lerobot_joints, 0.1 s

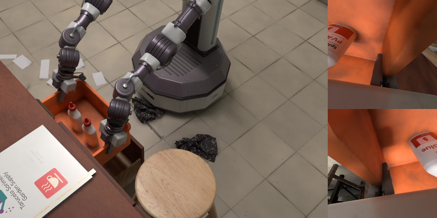R joints 61 -6 -39 25 -31 -53 62, 735 -32 388, 40 0 -91, 0 100 0, 4. L joints 55 0 21 33 27 -63 -42, 736 304 384, 34 0 -94, 0 100 0, 4. Torso joints 339. Camera 1093 950 1636, -43 -42 -80, -73 68 4
{"right_j1.pos": 60.5, "right_j2.pos": -6.3, "right_j3.pos": -39.1, "right_j4.pos": 24.9, "right_j5.pos": -31.0, "right_j6.pos": -53.3, "right_j7.pos": 61.6, "right_grip.pos": 3, "left_j1.pos": 55.3, "left_j2.pos": 0.4, "left_j3.pos": 20.9, "left_j4.pos": 32.6, "left_j5.pos": 26.9, "left_j6.pos": -63.3, "left_j7.pos": -41.9, "left_grip.pos": 3, "t1.pos": 339.2}

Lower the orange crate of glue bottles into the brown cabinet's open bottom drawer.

{"right_j1.pos": 60.6, "right_j2.pos": -6.2, "right_j3.pos": -39.0, "right_j4.pos": 25.9, "right_j5.pos": -31.3, "right_j6.pos": -54.5, "right_j7.pos": 62.3, "right_grip.pos": 0, "left_j1.pos": 55.0, "left_j2.pos": 0.0, "left_j3.pos": 20.3, "left_j4.pos": 34.5, "left_j5.pos": 27.3, "left_j6.pos": -64.7, "left_j7.pos": -42.6, "left_grip.pos": 0, "t1.pos": 315.8}
